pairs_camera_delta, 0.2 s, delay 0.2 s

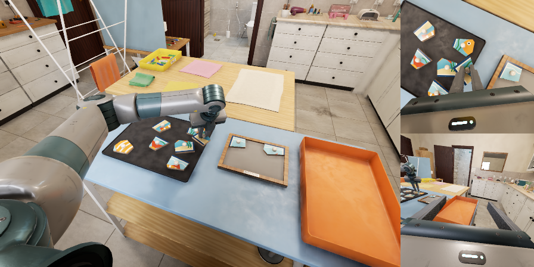R 530 283 231, 8 -62 78, 100 8 -4, 128. L 13 2 812, -10 42 90, 96 -18 20, 18. Base. Head 26 43. Camera 637, 0 -73 -68

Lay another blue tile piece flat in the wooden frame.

R: position x=+0 y=+0 z=+0 rotation rx=+0.1 ry=+0.0 rz=-0.1 | L: position x=+104 y=+54 z=-51 rotation rx=-0.1 ry=-14.8 rz=-13.5 grip=-18 | base forward=+0 left=+0 turn_left=+0.0 | head pan=-0.1 tilt=+0.0
